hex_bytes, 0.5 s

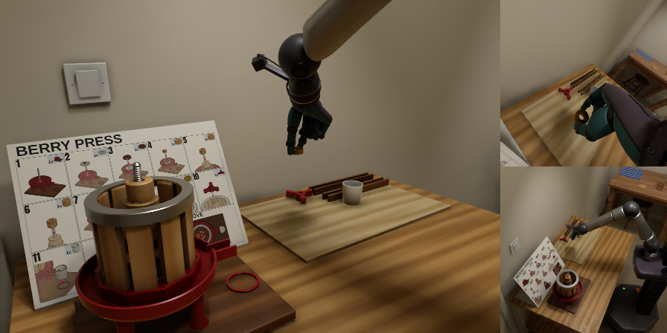R 99 192 782, -22 96 17, 60 0 80, 15, tips 14 25 124, 15 65 125, 7 45 63, -11 43 56, -22 42 50. Base. Camera 402, -1 29 96, 100 3 0

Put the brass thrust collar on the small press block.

8DF25866386A80165CFF4800800800800800800800800800800800800800800800800800800
